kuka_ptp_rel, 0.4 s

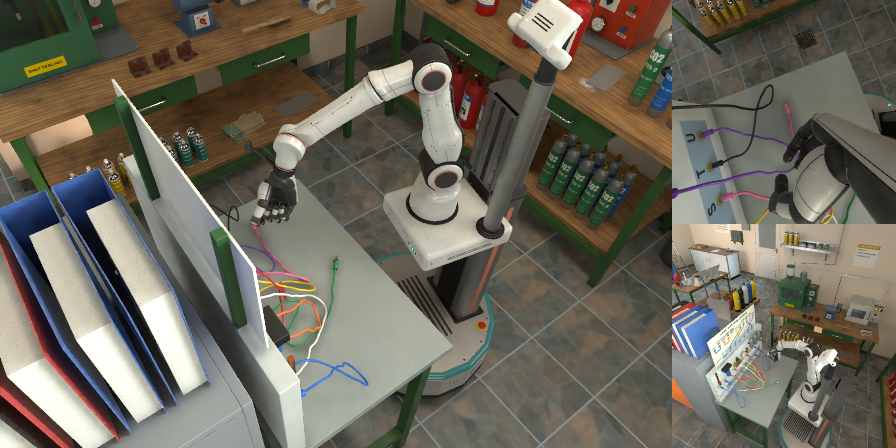R joints 16 8 118 5 43 94, 629 -79 162, 65 50 -58, -30 -53 -79, 11, tips 24 44 154, 25 90 157, 9 62 105, -14 57 94, -30 55 84. Torso joints 540. Base. Camera 831 952 1409, -26 -58 -77, -92 39 1

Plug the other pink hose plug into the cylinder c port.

PTP_REL {A1 -1.92, A2 4.79, A3 -8.63, A4 -16.56, A5 16.12, A6 14.14}
GRIP(10.9)
